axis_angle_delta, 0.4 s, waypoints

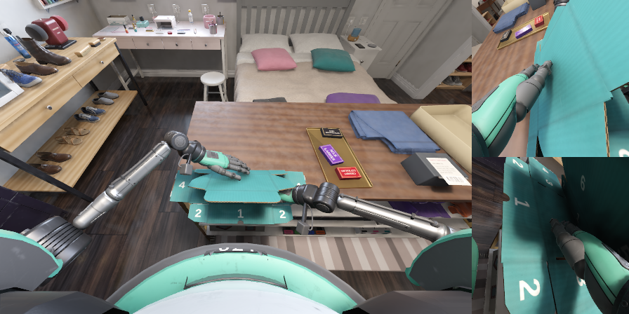R 297 -126 795, 9 8 -99, 54 84 11, 31, tips 55 104 74, 26 144 96, 5 156 100, -18 145 97, -40 123 85. L 345 56 865, -21 -6 -97, -26 97 0, 31, tips 59 -102 74, 27 -144 96, 4 -153 102, -18 -145 98, -40 -123 85. Base. Head 0 52. Camera 73 8 1378, 60 -1 -80, 0 -100 1

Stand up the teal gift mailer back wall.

right position: -0.4 -0.2 -0.8; rotation: -0.74 0.67 0.02 3.3; gripper: 1.6; thumb: 0.0 0.0 0.0; index: 0.0 -0.1 0.2; middle: -0.1 -1.9 1.7; ring: 0.0 0.0 0.0; little: 0.0 0.0 0.0
left position: -2.2 -0.2 -1.5; rotation: 0.58 0.70 0.41 7.4; gripper: 3.2; thumb: 0.3 0.1 0.0; index: 0.0 0.0 0.0; little: 0.0 0.1 0.1
base: 0.0 0.0 0.0
